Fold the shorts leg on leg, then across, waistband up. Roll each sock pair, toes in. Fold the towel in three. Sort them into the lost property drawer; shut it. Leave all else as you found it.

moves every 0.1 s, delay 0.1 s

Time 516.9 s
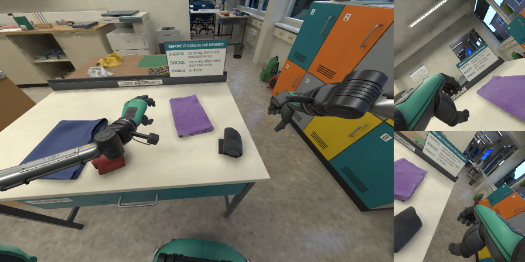C548 R565577332501599517503483599056t515511625i521582625m504582625r488583622l472584609e628537238 L453584349505571571495571429047t515484624i521422625m504422625r488421622l473419609e382556241 E506536

B430480522
B429480522
B429479522
B431479521
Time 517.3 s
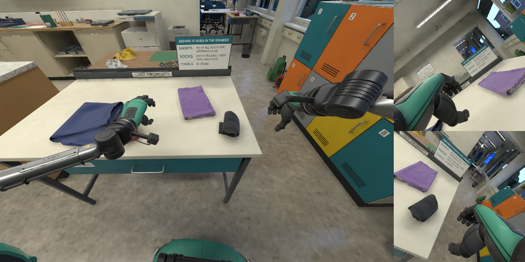C548 R565577332501599517503483599056t515511625i521582625m504582625r488583622l472584609e628537242 L453583349505571571495571430047t515484624i521422625m504422625r488421622l473419609e381556246 E506536

B433480520
B437482519
B442483518
B448485517
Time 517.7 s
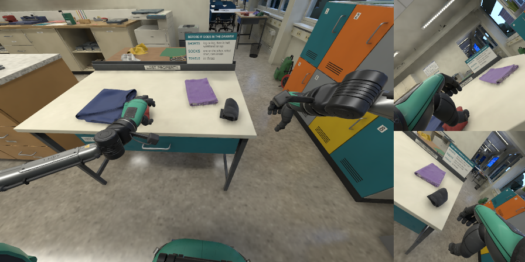C548 R565577333500599517503483598056t515511625i521582625m504582625r488583622l472584609e627537242 L453583349505570571495571430047t515484624i521422625m504422625r488421622l473419609e381556247 E506536

B455487514
B463490512
B471492509
B479494506
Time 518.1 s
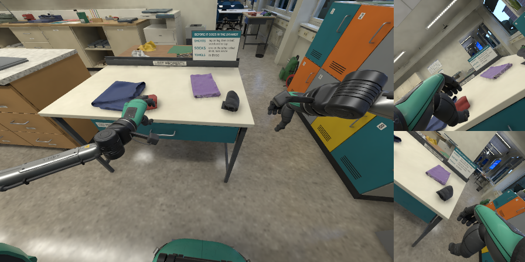C548 R565577333500598517503483598056t515511625i521582625m504582625r488583622l472584609e628537241 L453583349505570571495571430047t515484624i521422625m504422625r488421622l473419609e381556245 E506536

B489497503
hold
hold
hold
